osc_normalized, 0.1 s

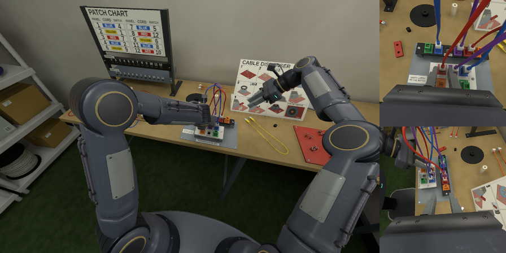R 630 -142 190, 3 63 -78, 100 -6 0, 32. L 564 59 79, 63 -1 -78, -2 -100 0, 25. Base. Camera 52 17 594, 66 15 -73, 22 -97 0

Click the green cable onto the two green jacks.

[-0.113, -0.044, -0.009, 0.000, 0.000, -0.071, 0.31, -0.056, 0.015, 0.062, 0.008, -0.003, -0.006, 0.55, 0.000, 0.000, 0.000]
